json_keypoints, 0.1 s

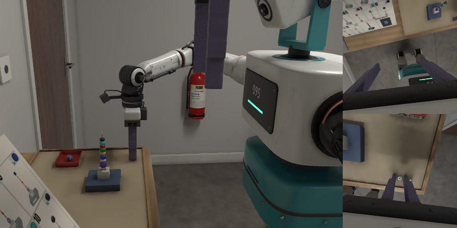R 430 -312 25, 1 0 -100, 7 -100 0, 23. L 278 126 370, 0 0 -100, 0 -100 0, 128. Base. Camera 361 628 453, -5 -95 -29, -100 5 2
{"right": {"points": [429.6, -311.4, 144.6, 428.8, -290.2, 24.6, 431.8, -332.9, 24.7]}, "left": {"points": [277.7, 126.5, 490.4, 277.5, 52.3, 370.5, 277.6, 200.3, 370.3]}, "base": [0.0, 0.0, 0.000]}

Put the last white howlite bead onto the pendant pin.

{"right": {"points": [429.6, -311.5, 144.9, 429.3, -296.1, 24.9, 431.5, -326.9, 25.0]}, "base": [-0.2, 0.0, 0.000]}
